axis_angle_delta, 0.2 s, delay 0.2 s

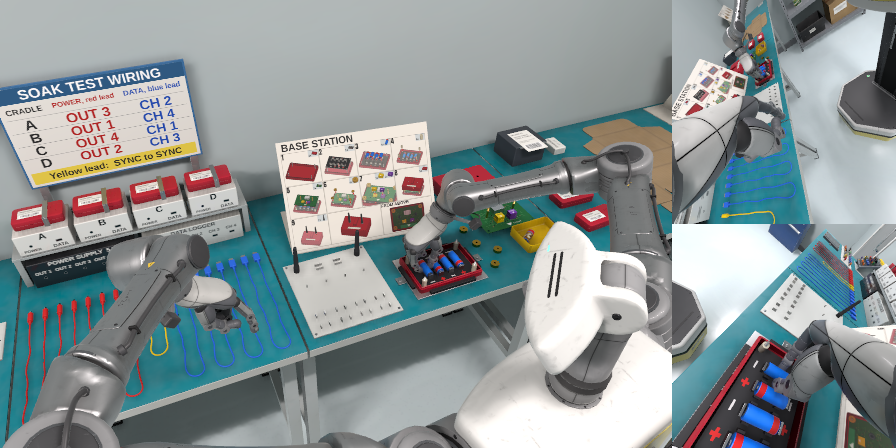R 593 -248 30, -3 -15 -99, 21 97 -15, 6, tips 16 34 134, 17 62 135, 7 49 68, -11 47 60. L 512 322 231, 0 14 -99, -6 99 14, 0, tips 27 -85 102, 31 -119 131, 6 -44 70, -11 -41 63. Base. Camera -113 455 998, 65 -40 -65, -54 -84 -1

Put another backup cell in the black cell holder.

right position: 0.0 0.1 0.0; rotation: -0.61 0.74 0.27 0.1; gripper: 0.8; thumb: 0.0 -0.1 0.0; index: 0.0 0.2 0.0; ring: 0.0 0.0 0.0
left position: 0.0 0.0 0.0; thumb: 0.0 0.0 0.0; index: 0.0 0.0 0.0; middle: 0.1 0.0 -0.1; ring: 0.0 0.1 0.1
base: 0.0 0.0 0.0
